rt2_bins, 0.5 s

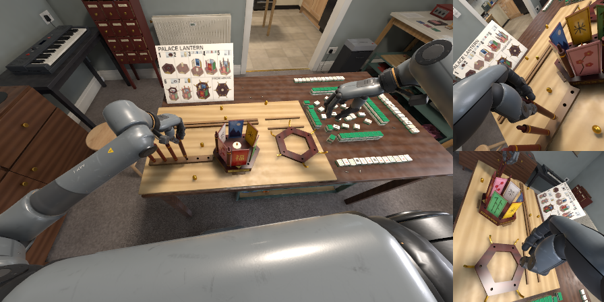R 452 -443 267, 1 0 -100, 57 82 1, 11, tips 17 33 123, 25 60 125, 6 60 124, -13 40 67. L 487 121 191, 0 0 -100, -86 50 0, 6, tips 17 -36 123, 25 -58 124, 6 -60 125, -13 -41 61. Base. Head -8 58. Camera 119 -10 646, 53 -8 -84, -14 -99 0

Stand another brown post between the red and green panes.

0 128 128 128 128 128 128 228 128 128 128 128 128 128 128 128 128 128 128 128 127 127 130 128 128 126 255 128 128 128 127 129 128 128 128 128 128 127 126 128 128 128 128 128
